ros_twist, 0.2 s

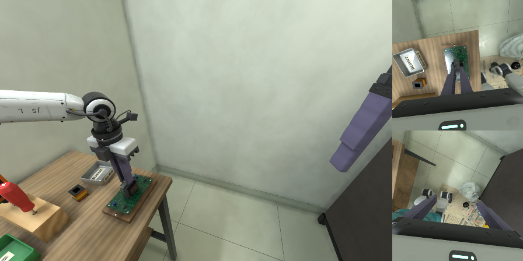R 338 -285 1156, 0 0 -100, 0 -100 0, 128. L 478 250 919, 0 0 -100, -28 -96 0, 13. Base. Camera 160 4 1323, 84 3 -54, 4 -100 0

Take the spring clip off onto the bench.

right_twist: {linear: {x: 0.000, y: 0.000, z: 0.000}, angular: {x: 0.00, y: 0.00, z: 0.00}}
right_gripper: {position: 0.128}
left_twist: {linear: {x: -0.002, y: 0.002, z: 0.091}, angular: {x: 0.00, y: 0.00, z: 0.00}}
left_gripper: {position: 0.000}
cmd_vel: {linear: {x: 0.000, y: 0.000}, angular: {z: 0.00}}
